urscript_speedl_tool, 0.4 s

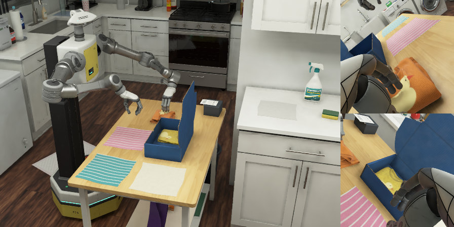R -223 1043 2093, 0 100 0, 100 0 6, 26, tips 15 29 134, 25 71 135, 7 72 135, -11 72 131. L -30 1195 2449, -4 99 -13, 29 14 95, 42, tips 14 -22 134, 25 -80 135, 7 -80 135, -11 -80 132. Base. Camera 1245, 0 45 89, 100 0 0

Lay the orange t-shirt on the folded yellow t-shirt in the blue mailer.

speedl(in_tool([0.000, 0.000, 0.000, 0.00, 0.00, 0.00]), a=5) # right
rq_move(190) # right
set_thumb([0.000, 0.000, 0.000]) # right
set_index([0.000, 0.000, 0.000]) # right
set_middle([0.000, 0.000, 0.000]) # right
set_ring([0.000, 0.000, 0.000]) # right
speedl(in_tool([0.000, 0.002, 0.012, 0.00, 0.00, 0.00]), a=5) # left
rq_move(152) # left
set_thumb([0.000, 0.000, 0.000]) # left
set_index([0.000, 0.000, 0.000]) # left
set_middle([0.000, 0.000, 0.000]) # left
set_ring([0.000, 0.000, 0.000]) # left
set_base([0.000, 0.000, 0.000])
